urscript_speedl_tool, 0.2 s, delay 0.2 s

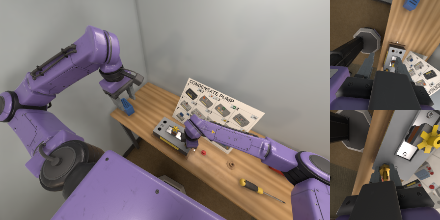R 122 590 210, 1 100 0, 0 0 100, 25. L -156 336 296, 2 100 0, 52 -1 85, 56. Base. Camera 688, 0 80 60, 100 0 0

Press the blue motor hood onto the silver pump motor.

speedl(in_tool([0.000, 0.000, 0.000, 0.00, 0.00, 0.00]), a=5) # right
rq_move(152) # right
speedl(in_tool([0.000, 0.000, 0.000, 0.00, 0.00, 0.00]), a=5) # left
rq_move(102) # left
set_base([0.000, 0.000, 0.00])
